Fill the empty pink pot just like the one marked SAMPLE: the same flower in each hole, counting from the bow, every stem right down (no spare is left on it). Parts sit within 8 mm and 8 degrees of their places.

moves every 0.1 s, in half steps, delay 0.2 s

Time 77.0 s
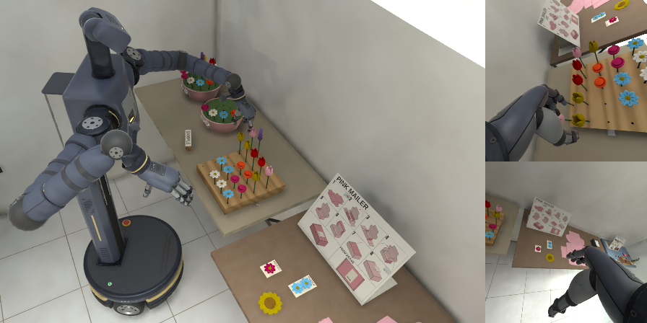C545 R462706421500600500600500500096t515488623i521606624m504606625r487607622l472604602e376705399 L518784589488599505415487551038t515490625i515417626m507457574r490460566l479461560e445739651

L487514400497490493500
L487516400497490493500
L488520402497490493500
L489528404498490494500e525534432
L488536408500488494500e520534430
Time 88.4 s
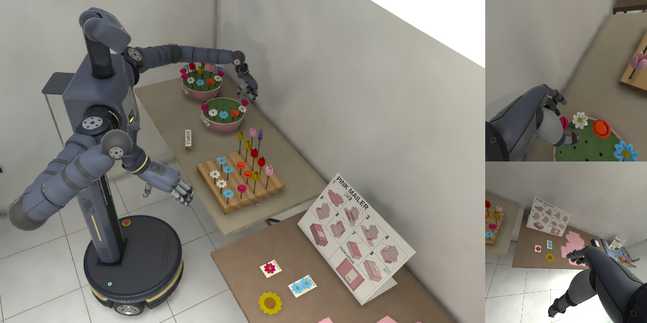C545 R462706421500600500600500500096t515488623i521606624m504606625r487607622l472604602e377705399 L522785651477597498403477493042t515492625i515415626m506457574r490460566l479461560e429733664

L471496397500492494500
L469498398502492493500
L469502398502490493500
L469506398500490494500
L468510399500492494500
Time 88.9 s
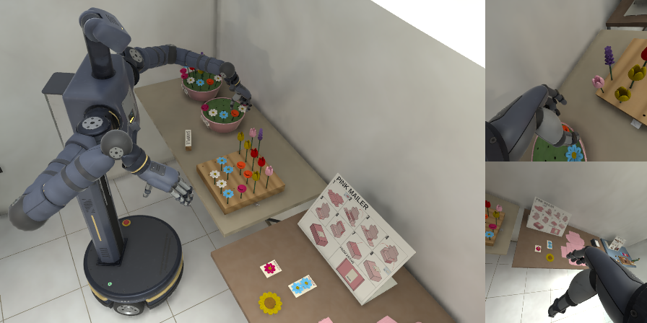C545 R462706421500600500600500500096t515488623i521606624m504606625r487607622l472604602e377705399 L514783623485599498402485484042t515492625i515415626m506457574r490460566l479461560e429737662

L468512401502492493500
L468514401502490493500e533540457
L468518401502490493500e536542450
L468524401502492493500
L469530403502492493500
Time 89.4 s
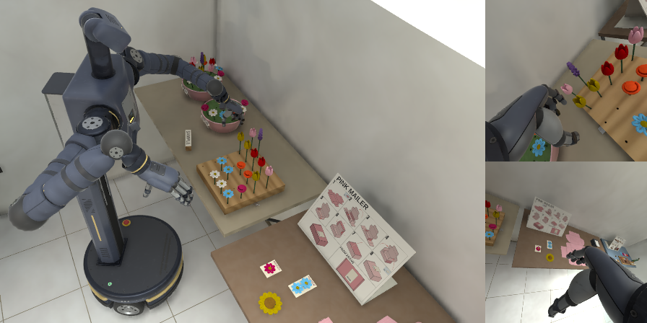C545 R462706421500600500600500500096t515488623i521606624m504606625r487607622l472604602e376705399 L505787594492600498404492475042t515492625i515415626m506457574r490460566l479461560e437748652

L469538407502490493500
L470550415502490493500
L479560440e504538449
L488564464501498497500e497526469
L494554485
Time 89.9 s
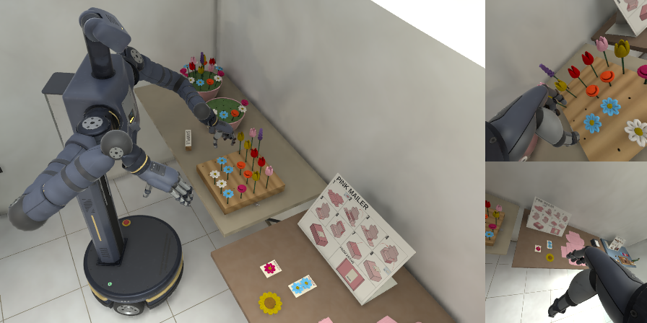C545 R462706420500600500600500500096t515488623i521606624m504606625r487607622l472604602e376705399 L497798569499600500406499467042t515492625i515415626m506457574r490460566l479461560e442762634

L497540497
L500522500
hold
hold
hold
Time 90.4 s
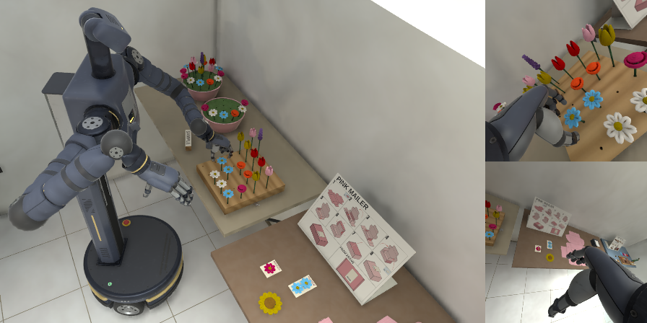C545 R462706421500600500600500500096t515488623i521606624m504606625r487607622l472604602e376705399 L497809566500600500406500466042t515492625i515415626m506457574r490460566l479461560e440765632

hold
L498514501t500497500i500504500
L498526501t500496500
L500520500t500496500i500504500
Lt500496500i500505500
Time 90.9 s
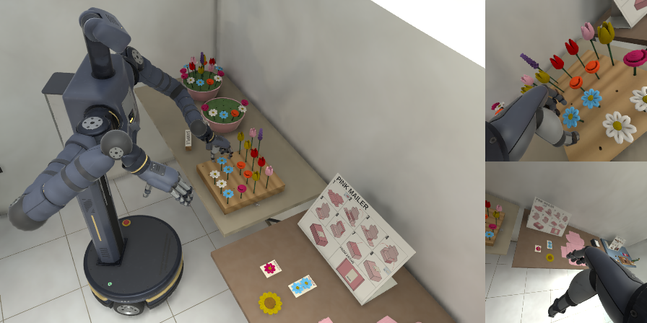C545 R462706421500600500600500500096t515488623i521606624m504606625r487607622l472604602e376705399 L496811566500600500406500466038t515490625i515418626m506457574r490460566l479461560e439766632

Lt500497500i500505500
Lt500497500i500505500
Lt500496500i500505500
Lt500496500i500505500
Lt500496500i500501500
